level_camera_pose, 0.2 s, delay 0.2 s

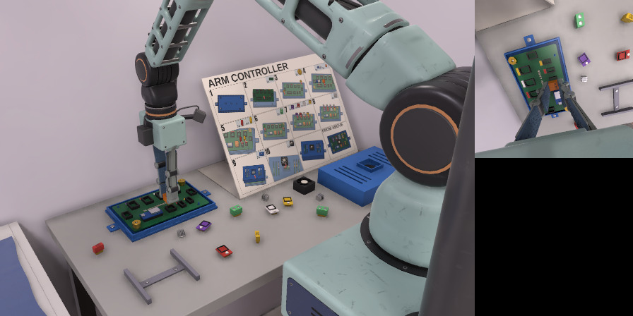R -159 533 900, 0 100 0, 59 -1 -80, 21. Base. Camera 598, -1 45 89, 100 1 0
R460633475500600500559499420021 B500500500

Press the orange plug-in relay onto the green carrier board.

R460634475500600500559500419000
